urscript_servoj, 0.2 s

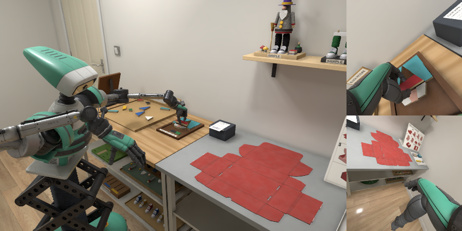R joints 47 116 -11 138 99 -62 44, 404 -290 226, 0 0 -100, 100 0 0, 96, tips 15 -12 123, 21 106 124, 4 106 125, -13 107 122, -28 104 102. L joints 68 66 -54 93 42 -84 71, 588 452 49, -2 1 -100, -66 -75 1, 11, tips 15 -29 124, 15 -66 125, 6 -45 63, -10 -42 56, -22 -41 52. Torso joints 174. Base. Camera 624 -1036 725, -6 92 -39, 100 5 -3
servoj([0.8206, 2.0326, -0.1979, 2.4124, 1.7258, -1.0747, 0.7650]) # right
rq_move(0) # right
set_thumb([0.015, -0.012, 0.123]) # right
set_index([0.021, 0.106, 0.124]) # right
set_middle([0.004, 0.106, 0.125]) # right
set_ring([-0.013, 0.107, 0.122]) # right
set_little([-0.028, 0.104, 0.102]) # right
servoj([1.1942, 1.1550, -0.9366, 1.6261, 0.7380, -1.4607, 1.2333]) # left
rq_move(225) # left
set_thumb([0.015, -0.029, 0.124]) # left
set_index([0.015, -0.066, 0.125]) # left
set_middle([0.006, -0.045, 0.063]) # left
set_ring([-0.010, -0.042, 0.056]) # left
set_little([-0.022, -0.041, 0.052]) # left
set_torso([0.174])
set_base([0.000, 0.000, 0.0000])

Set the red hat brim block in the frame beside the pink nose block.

servoj([1.1863, 1.1593, -0.9356, 1.6264, 0.7373, -1.4457, 1.2396]) # left
rq_move(255) # left
set_thumb([0.016, -0.040, 0.121]) # left
set_index([0.016, -0.055, 0.122]) # left
set_little([-0.021, -0.041, 0.052]) # left
set_base([0.000, 0.000, 0.0003])
